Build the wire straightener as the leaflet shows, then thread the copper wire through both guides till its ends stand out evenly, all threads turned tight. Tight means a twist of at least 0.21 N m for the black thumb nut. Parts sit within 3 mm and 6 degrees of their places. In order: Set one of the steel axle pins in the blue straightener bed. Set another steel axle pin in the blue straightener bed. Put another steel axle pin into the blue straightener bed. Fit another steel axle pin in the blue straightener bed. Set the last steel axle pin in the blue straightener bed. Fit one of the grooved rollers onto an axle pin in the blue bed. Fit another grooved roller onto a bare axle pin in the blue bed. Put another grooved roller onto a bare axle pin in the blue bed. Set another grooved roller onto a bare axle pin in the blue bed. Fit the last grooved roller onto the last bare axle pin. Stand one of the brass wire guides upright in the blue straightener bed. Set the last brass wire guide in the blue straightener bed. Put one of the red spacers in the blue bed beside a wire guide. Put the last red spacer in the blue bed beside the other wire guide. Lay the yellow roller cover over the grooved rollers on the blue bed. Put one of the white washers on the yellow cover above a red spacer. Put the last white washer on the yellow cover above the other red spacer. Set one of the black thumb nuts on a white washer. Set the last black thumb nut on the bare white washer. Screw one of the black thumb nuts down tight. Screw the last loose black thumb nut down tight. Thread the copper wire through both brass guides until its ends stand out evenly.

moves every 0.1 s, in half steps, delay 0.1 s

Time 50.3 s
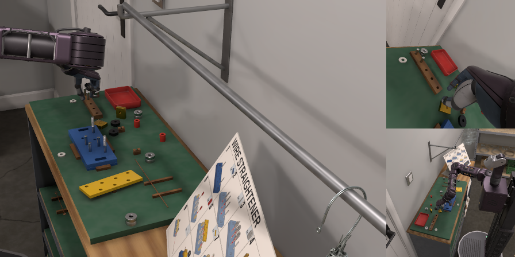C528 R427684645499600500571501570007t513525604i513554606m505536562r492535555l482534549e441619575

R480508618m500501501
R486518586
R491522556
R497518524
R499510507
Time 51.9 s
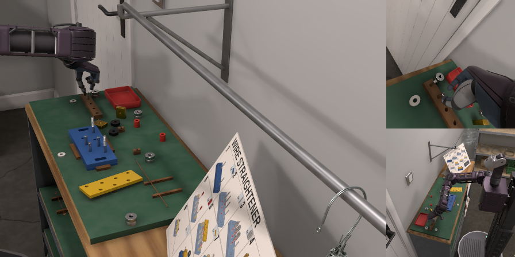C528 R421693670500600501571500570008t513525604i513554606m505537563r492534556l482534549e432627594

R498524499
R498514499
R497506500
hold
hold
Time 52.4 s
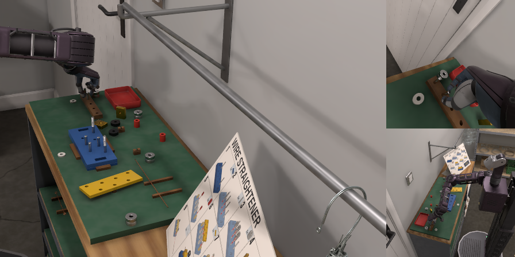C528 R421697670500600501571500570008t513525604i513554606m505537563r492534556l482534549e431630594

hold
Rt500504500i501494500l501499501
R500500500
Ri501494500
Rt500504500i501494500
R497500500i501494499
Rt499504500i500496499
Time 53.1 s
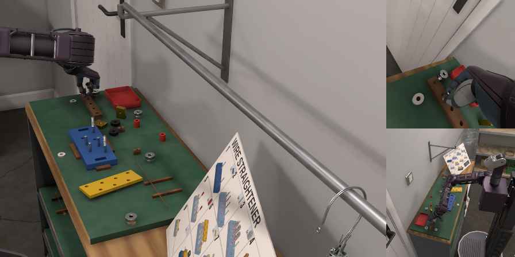C528 R421697670500600501571500570001t513529604i514547606m505537563r492534556l482533550e432630594

Rt500503499i501495498m500500499
R497498500t501508497i501491497m500500497r500500498l500500498
R497486500t501512496i502487495
R498468499m500500497r500500497
R501442490i502487495m500500497l501500498e515458492
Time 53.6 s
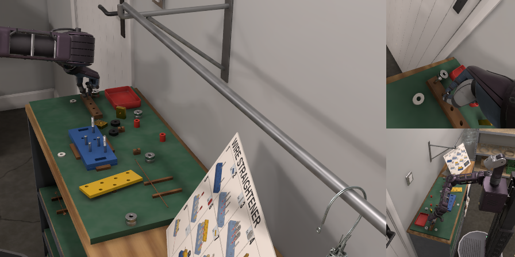C528 R421694670500600501571500570000t512530604i514545606m505537560r492533554l482533548e432628594

R503420479t502512496r500500498
R509408453m500500497r500500498l501500498
R519408424e540422426
R527424393m500500497r500500498l500500498e541428401
R530446375497500500500
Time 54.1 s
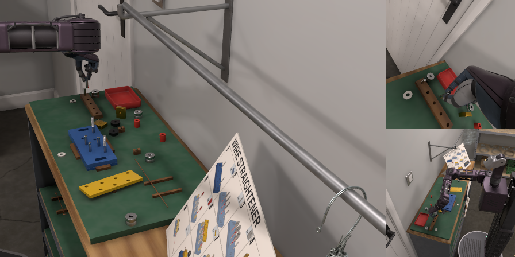C528 R424675659500600501571499570000t512530604i514545606m505537556r492533551l483533546e440612580

R530472365m500500498r500500498l500500498
R532492363e514488359
R532504366m500501498r500501498l500501499e501492355
R530512367e487502351
R529534372e474518353
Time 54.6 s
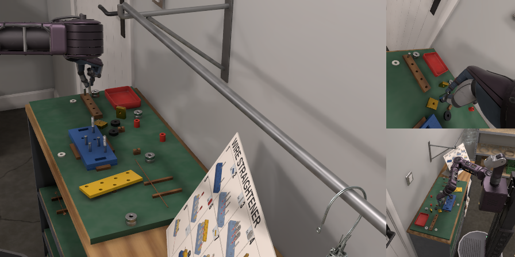C528 R434671622500600500571500570000t512530604i514545606m505538553r492534549l482534544e443609545

R526556382
R519572408
R513576437r500501499l500501499
R506564468e487526475
R502544489
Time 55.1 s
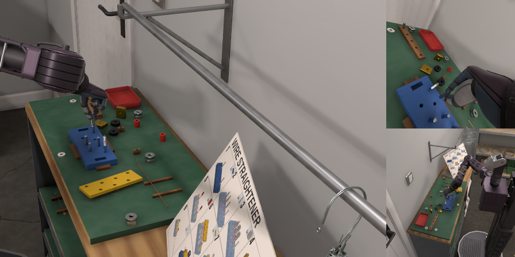C528 R438686602500600500571500570000t512530604i514545606m505538553r492535548l482534543e436617523

R500522500
R499512502t503512496r499501499
hold
hold
hold
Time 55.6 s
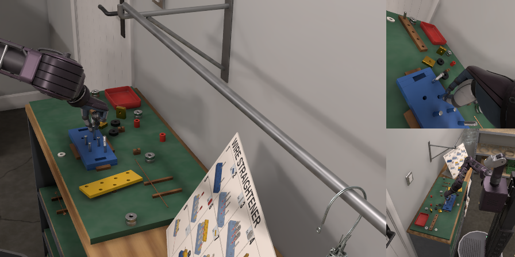C528 R439691601500600500571500570000t513530604i514545606m505538553r491536547l482535543e436619524

R499498502500498500500
R499500502
R500502503
R499504504
R499506504
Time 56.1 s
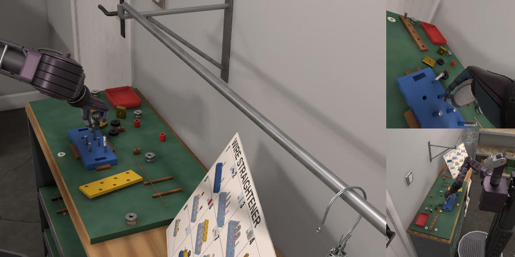C528 R439691601500600500570500571000t513530604i514545606m505538553r491536547l482535543e436619524

R497508503
R499512502
R500514500
R500514500
R500508500
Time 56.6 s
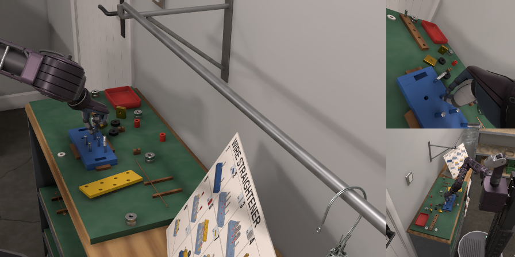C528 R439694601500600500570500571000t513530604i514545606m505538553r491536547l482535543e436621525

R497504500
hold
hold
hold
R499500502t500506498i501494498
Rt500499500i500499500
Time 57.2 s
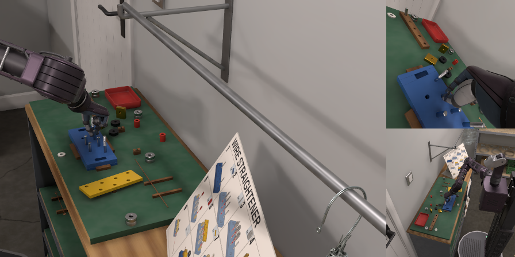C528 R439695601500600500570500571000t513530604i514545606m505538553r491536547l482535543e436621525

R499502502t500498500i500502500
R499498502t500496500i499504500
R499486502t500494500i499508499m500500502r500500501l500500501
R498468509i499508499m500499505r501497503l501498502
R491446529500498500500t500499500i500505500m500499504r500498505l500498504
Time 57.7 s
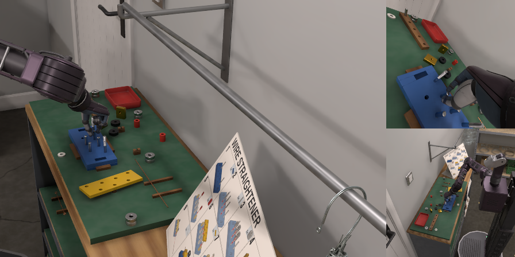C528 R439691602500600500570500571009t513523605i513553605m505537556r492534549l482534544e436620525

R485434556501496498500i500502500m500499506r500499503l500499503e521468542
R476446588500494500500m500500503r500500502l500500502e533472584
R471468615500492500500m500501503r500501503l500501503e535486618
R467486633500492500500m500500502r500501503e528496641
R464496636500492500500m500500502
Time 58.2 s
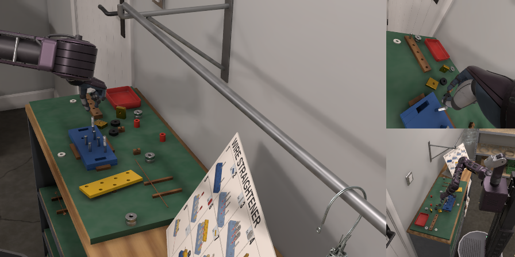C528 R433681628500600500566500575008t513524605i513554605m505537561r492534554l482534549e443615547

R463498634500492500500r500500502
R463500634500490500500m500500501
R464498636501490498500m500500501e478508629
R465500631501492498500e469506621
R468510626501492498500e461510612
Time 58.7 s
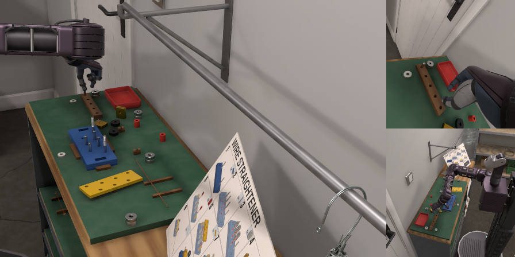C528 R425681658500600500561500579008t513525605i513554605m506537562r492534555l482534549e440617581

R469522611501492498500e457522595
R477528581501494498500e461528572
R487528552e472524544
R495520524
R499512507
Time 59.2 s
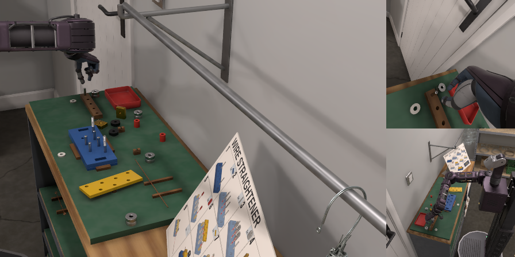C528 R420687677500600500558500582008t513525605i513554605m506537562r492534555l482534549e431622598

hold
hold
hold
R497500500
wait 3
R495508503500498500500
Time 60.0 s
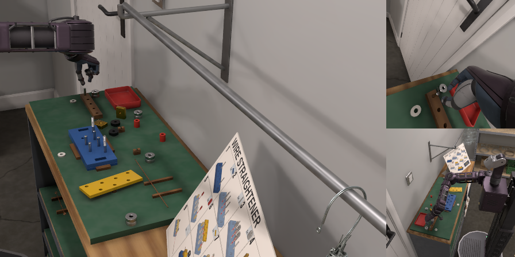C528 R420688677500600500558500582008t513525605i513554605m506537562r492534555l482534549e431623597

R489514506
R486520507
R486520507
R490524505
R496528502
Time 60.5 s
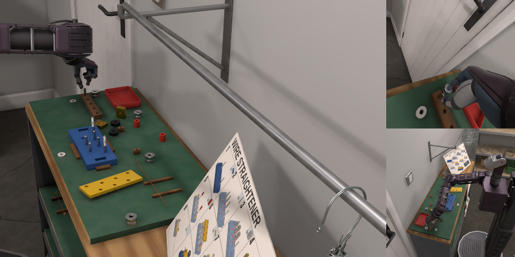C528 R417694678500600500557500582008t513525605i513554605m506537562r492534555l482534549e429626599

R498524499
R498514499
R499504502
hold
hold
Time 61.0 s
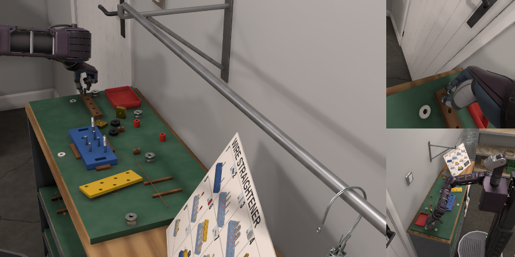C528 R418696678500600500557500582008t513525605i513554605m506537562r492534555l482534549e428629599

hold
R497500500t500505500i500496500l501499501
hold
Rt499505500i500496500
R498500499t499505500i500496500
Rt500505500i501496500
Rt500505500i500495500
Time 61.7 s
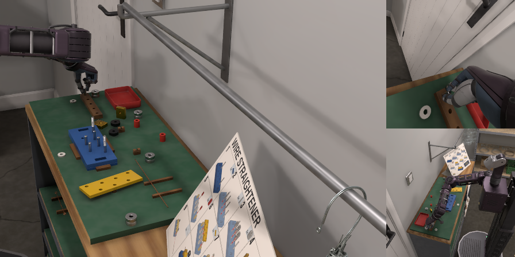C528 R417697678500600500557500582000t512530605i513549605m506537562r492534555l482533550e428629599

Rt501503499i501497499
R497498500t501507497i501493497m500500499r500500499l500500499
R497484500t501511495i502489495m500500497r500500497l500500498
R498466499t501512495
R502448489i502489496m500500497l501500498e517462486
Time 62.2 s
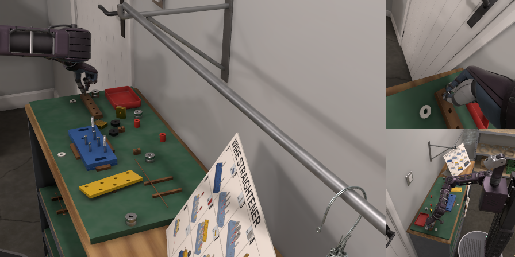C528 R417695678500600500557500582000t513532604i513548605m506537560r492534554l482533549e429627599

R504444471t501510497i501491497m500500497r500500498l501500498e525456474
R510460437t501506498i501494498r500500498e536464449
R513482403t501505499i501495499m500500497r500500498l500500498e545482417
R520496374499500502500t501506498i501493498r500500498e549486392
R521500357t501508497i501492497m500500498r500500498l500500498e544488376
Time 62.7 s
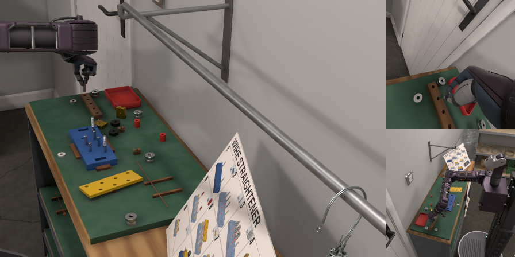C528 R420686664500600500557499582000t512532604i514548605m506537556r492534551l483533546e438620584

R522500352t501509497i501491497m500500498l500501498e536490361
R521500351t502510496i502490496m500500498r500501498e523492355
R521500354t502512496i502489496e509490349
R520502355m500501498l500501499e495488344
R520504361r500501499e478490348
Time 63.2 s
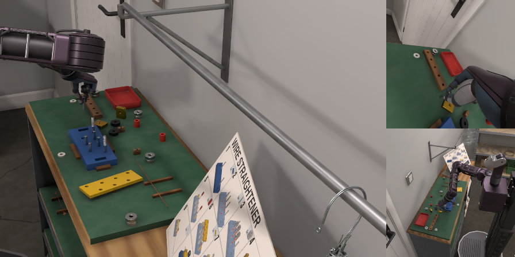C528 R426686627500600501557500582000t512532604i514547605m506537554r492535548l482534544e443618548

R517510374e467490358
R512518407
R506524441t501507498i501492497r499501499
R502520473t501504499i500495499m500499501r499500500
R502512491m500499502r500500501l500500501
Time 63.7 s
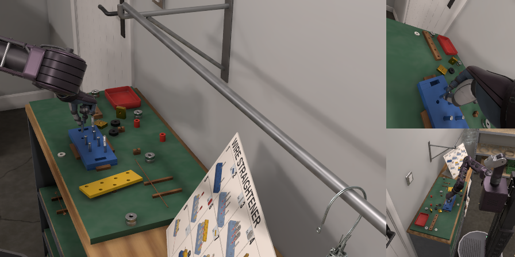C528 R430689603500600500557500582000t512532604i514548605m506538553r492536547l482535543e437618524

Rm500499503r500499502
R499502502i501495498l500499502
hold
hold
hold
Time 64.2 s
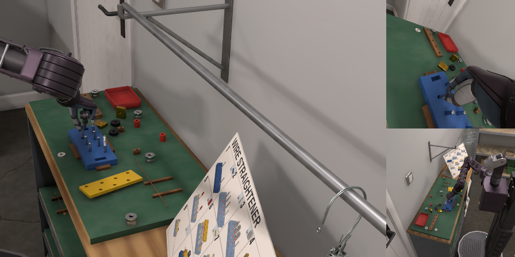C528 R430690602500600500557500582000t513531604i514548605m506537556r491535549l482534545e437618524

R499500504500502500500
R498500506
R498500506
R497500503501500498500
hold
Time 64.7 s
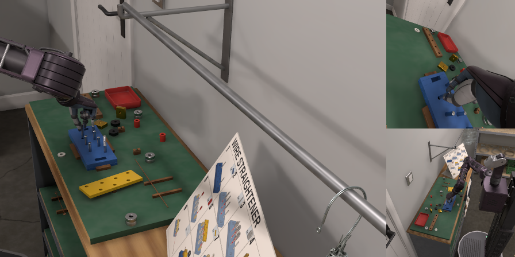C528 R430691603500600500558500582000t513531604i514548605m506537556r491535549l482534545e437619525

hold
hold
R499502502
R499504502
R499506502
R499508502
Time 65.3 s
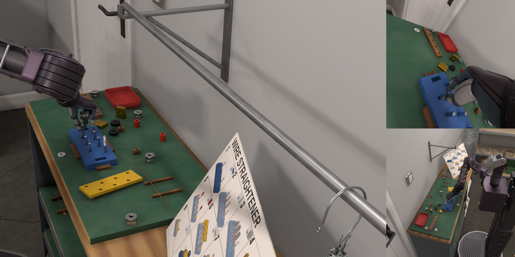C528 R430691603500600500558499582000t513531604i514548605m506537556r491535549l482534545e437620525

R498510499
R497514497
R498512496
R498508499499500502500
R500504500
